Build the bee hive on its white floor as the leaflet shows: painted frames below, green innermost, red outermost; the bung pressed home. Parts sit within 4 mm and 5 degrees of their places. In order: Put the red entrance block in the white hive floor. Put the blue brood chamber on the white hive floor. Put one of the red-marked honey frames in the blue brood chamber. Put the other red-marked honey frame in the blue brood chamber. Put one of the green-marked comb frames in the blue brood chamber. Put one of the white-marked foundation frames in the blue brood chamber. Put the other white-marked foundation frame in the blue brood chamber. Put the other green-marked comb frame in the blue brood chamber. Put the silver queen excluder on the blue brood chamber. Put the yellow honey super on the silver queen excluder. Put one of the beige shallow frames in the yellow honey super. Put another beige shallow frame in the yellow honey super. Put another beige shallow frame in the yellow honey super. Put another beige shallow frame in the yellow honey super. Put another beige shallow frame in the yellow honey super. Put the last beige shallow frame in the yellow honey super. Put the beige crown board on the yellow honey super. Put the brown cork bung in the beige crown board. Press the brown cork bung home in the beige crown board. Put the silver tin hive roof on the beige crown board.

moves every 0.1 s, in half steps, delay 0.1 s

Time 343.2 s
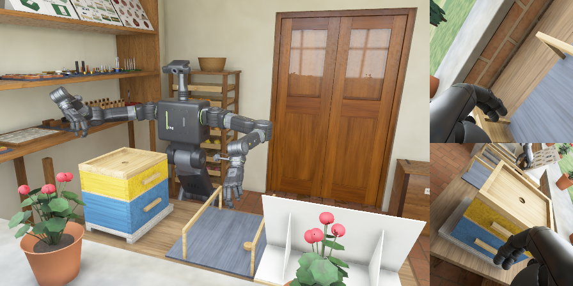C516 R328600633500600500587500451036t515521624i523572626m507572625r490541566l479539559e322591705 L524646533524597491541499591054t515487625i523419626m506419626r490460566l478461560e561591627

L537576490496484498500e493512493
L518584496
L508586499
L506580501500500500500
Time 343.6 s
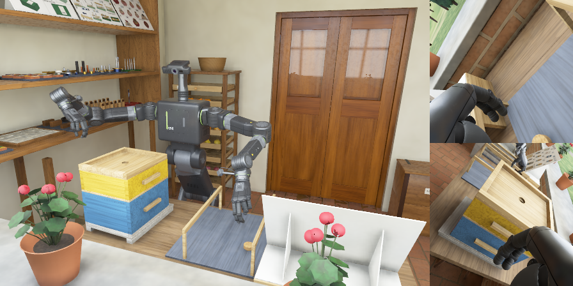C516 R328600633500600500587500451036t515521624i523572626m507572625r490541566l479539559e322591705 L530662531525596491534500594054t515487625i523419626m506419626r490460566l478461560e559595626

L510572499
L514562498
L516556496
L516548496
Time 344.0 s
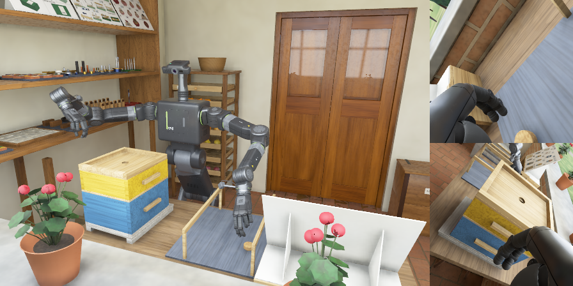C516 R328600633500600500587500451036t515521624i523572626m507572625r490541566l479539559e322591705 L532675530526596491534499594054t515487625i523419626m506419626r490460566l478461560e556599625

L512540497
L510528499
L506516499
L504506502
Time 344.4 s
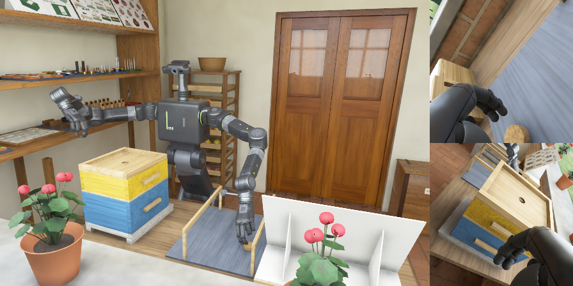C516 R328600633500600500587500451036t515521624i523572626m507572625r490541566l479539559e322591705 L534682529526596491534499594054t515487625i523419626m506419626r490460566l478461560e554602623

hold
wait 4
R498498502 L498496500
hold
hold
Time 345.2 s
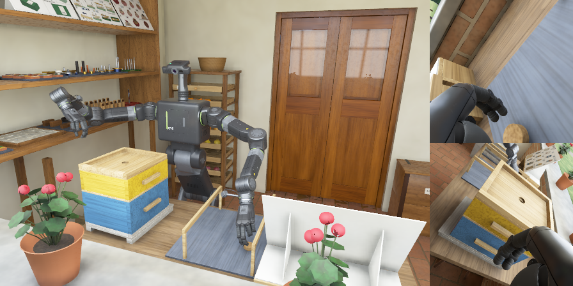C516 R328600633500600500587500451036t515521624i523572626m507572625r490541566l479539559e322591705 L534682529526596491534500594054t515487625i523419626m506419626r490460566l478461560e554602623

hold
L502502502
L504508502
L506516501
L506520499498500498500
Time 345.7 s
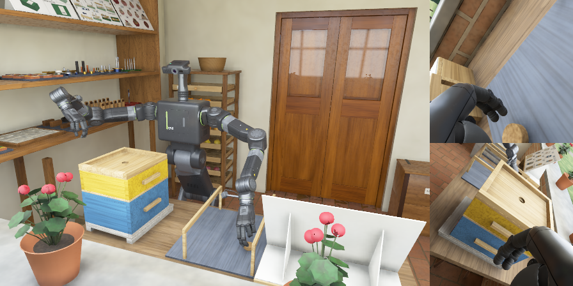C516 R328600633500600500587500451036t515521624i523572626m507572625r490541566l479539559e322591705 L535684529526596491534500594054t515487625i523419626m506419626r490460566l478461560e554603623

L506520499
L506518499
L506512501
L504508502
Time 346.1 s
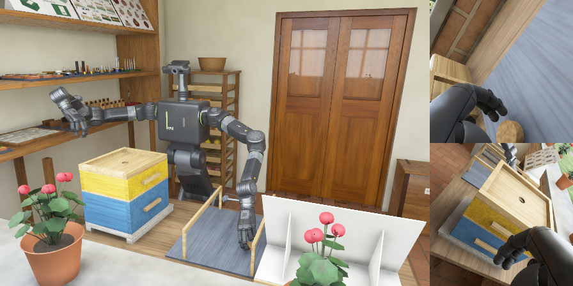C516 R328600633500600500587500451036t515521624i523572626m507572625r490541566l479539559e322591705 L536688529526596490534500594054t515487625i523419626m506419626r490460566l478461560e552605622

L502504502
hold
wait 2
Lt500493500i500505500m500506500
hold
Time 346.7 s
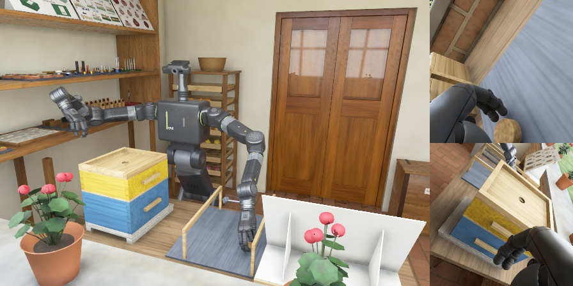C516 R328600633500600500587500451036t515521624i523572626m507572625r490541566l479539559e322591705 L536689529526596490534500594053t515487625i523419626m506419626r490460566l478461560e552606622

Li500505500m500506500
Lt500496500i500506500m500506500
Lt500496500i500506500m500506500
Lt500496500i500506500m500506500
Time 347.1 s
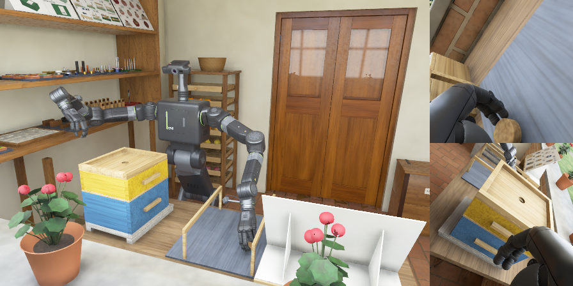C516 R328600633500600500587500451036t515521624i523572626m507572625r490541566l479539559e322591705 L536689529526596490534500594038t515480625i523426626m506427626r490460566l478461560e552606622

Lt500499500i500502500m500501500
Lt501492498i500504499m500504498r500500499l501500499
Lt502484496i499507498m500507497r500500497l501500497
Lt502478494i499510497m500510496
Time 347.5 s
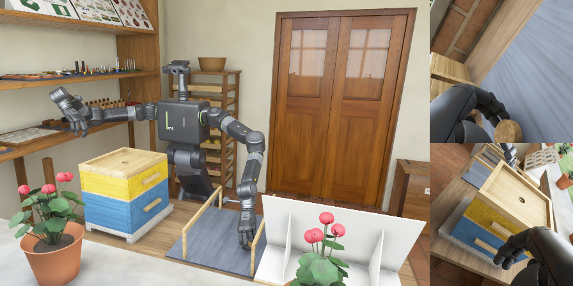C516 R328600633500600500587500451036t515521624i523572626m507572625r490541566l479539559e322591705 L536689529526596490534500594035t515479624i524428626m506429625r490460565l479461559e552606622

Lt502480495r500500497l501500497
Lt501480495i499511498m500510497r500500497l501499497
hold
Lr500500497l500500498
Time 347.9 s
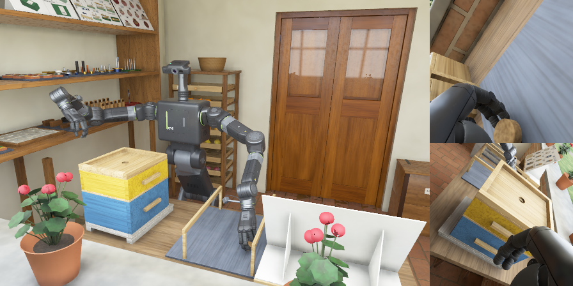C516 R328600633500600500587500451036t515521624i523572626m507572625r490541566l479539559e322591705 L536689529526596490534500594034t515478624i524429625m506430625r490460561l479460555e552606622

Lr500499497l500500498
L498496502
L498492502
L496486502t502480495r500499498l500499498
